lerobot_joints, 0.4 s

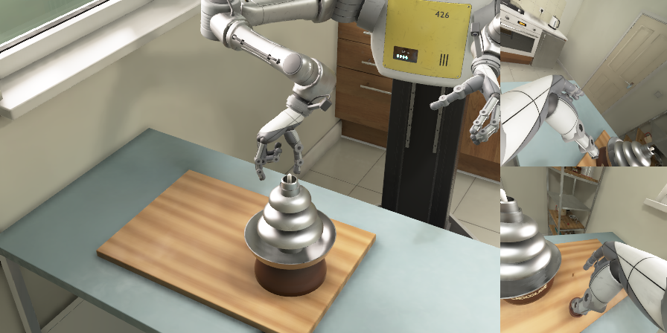R joints 82 60 -74 108 -126 91 -55, 652 -209 177, 26 18 -95, 59 -81 1, 45, tips 12 9 133, 16 93 135, 7 47 80, -11 43 71. L joints 59 59 -27 144 -145 105 -31, 555 154 348, 72 -57 -39, -59 -80 8, 104, tips 9 10 133, 25 -112 135, 7 -113 135, -11 -113 131. Torso joints 683. Base. Camera 1808 279 1086, -73 -36 -58, -41 91 -4
{"right_j1.pos": 81.7, "right_j2.pos": 59.8, "right_j3.pos": -73.6, "right_j4.pos": 107.5, "right_j5.pos": -126.3, "right_j6.pos": 90.9, "right_j7.pos": -54.5, "right_grip.pos": 43, "right_thumb_x.pos": 11.8, "right_thumb_y.pos": 8.9, "right_thumb_z.pos": 133.5, "right_index_x.pos": 16.4, "right_index_y.pos": 92.6, "right_index_z.pos": 135.0, "right_middle_x.pos": 7.0, "right_middle_y.pos": 47.3, "right_middle_z.pos": 80.4, "right_ring_x.pos": -10.6, "right_ring_y.pos": 43.4, "right_ring_z.pos": 71.0, "left_j1.pos": 59.1, "left_j2.pos": 59.1, "left_j3.pos": -27.1, "left_j4.pos": 144.2, "left_j5.pos": -144.9, "left_j6.pos": 105.3, "left_j7.pos": -31.5, "left_grip.pos": 100, "left_thumb_x.pos": 8.8, "left_thumb_y.pos": 9.9, "left_thumb_z.pos": 133.1, "left_index_x.pos": 24.9, "left_index_y.pos": -112.5, "left_index_z.pos": 134.8, "left_middle_x.pos": 6.5, "left_middle_y.pos": -112.6, "left_middle_z.pos": 135.3, "left_ring_x.pos": -11.3, "left_ring_y.pos": -113.2, "left_ring_z.pos": 131.3, "t1.pos": 683.4, "forward.pos": 0.0, "left.pos": 0.0, "turn_left.pos": 0.0}

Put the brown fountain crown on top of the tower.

{"right_j1.pos": 75.4, "right_j2.pos": 60.0, "right_j3.pos": -76.7, "right_j4.pos": 111.6, "right_j5.pos": -132.0, "right_j6.pos": 88.7, "right_j7.pos": -49.4, "right_grip.pos": 43, "right_thumb_x.pos": 12.4, "right_thumb_y.pos": 8.5, "right_thumb_z.pos": 133.5, "right_index_x.pos": 16.5, "right_index_y.pos": 92.8, "right_index_z.pos": 135.0, "right_middle_x.pos": 7.0, "right_middle_y.pos": 47.3, "right_middle_z.pos": 80.5, "right_ring_x.pos": -10.6, "right_ring_y.pos": 43.7, "right_ring_z.pos": 70.7, "left_j1.pos": 59.1, "left_j2.pos": 59.0, "left_j3.pos": -27.1, "left_j4.pos": 144.2, "left_j5.pos": -145.0, "left_j6.pos": 105.4, "left_j7.pos": -31.5, "left_grip.pos": 100, "left_thumb_x.pos": 8.8, "left_thumb_y.pos": 9.9, "left_thumb_z.pos": 133.1, "left_index_x.pos": 24.9, "left_index_y.pos": -112.5, "left_index_z.pos": 134.8, "left_middle_x.pos": 6.5, "left_middle_y.pos": -112.5, "left_middle_z.pos": 135.3, "left_ring_x.pos": -11.3, "left_ring_y.pos": -113.2, "left_ring_z.pos": 131.3, "t1.pos": 683.5, "forward.pos": 0.0, "left.pos": 0.0, "turn_left.pos": 0.0}
